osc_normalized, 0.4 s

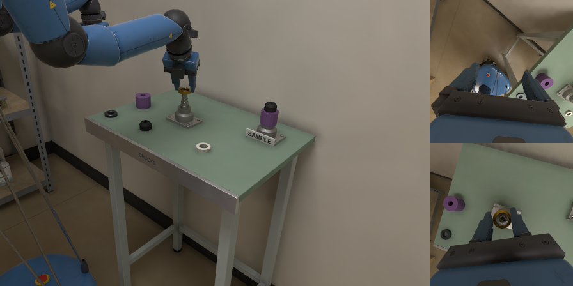R 581 13 121, 34 34 -88, 70 -71 0, 40. L 435 372 131, 8 -1 -100, 64 -76 6, 94. Base. Camera 75 -839 464, 53 70 -48, 82 -57 6

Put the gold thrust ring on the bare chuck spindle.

[-0.001, 0.002, -0.206, 0.000, 0.000, 0.000, 0.36, 0.000, 0.000, 0.000, 0.000, 0.000, 0.000, -1.00, 0.000, 0.000, 0.000]
